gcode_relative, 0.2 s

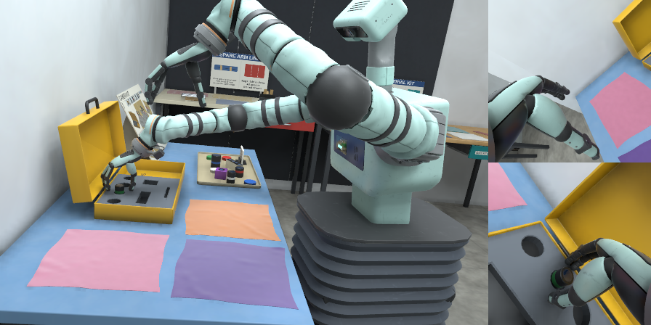R 687 -192 59, 4 -1 -100, 99 10 4, 49, tips 13 8 105, 18 70 106, 3 70 106. L 548 154 372, 0 0 -100, -100 0 0, 81, tips 13 10 103, 18 -89 104, 3 -90 105. Base. Camera 566 955 488, -19 -94 -28, -98 17 11

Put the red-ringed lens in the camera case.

T1 G91 G1 X0.2 Y-0.1 Z13.1 A0.0 B0.6 C0.0 S49.1
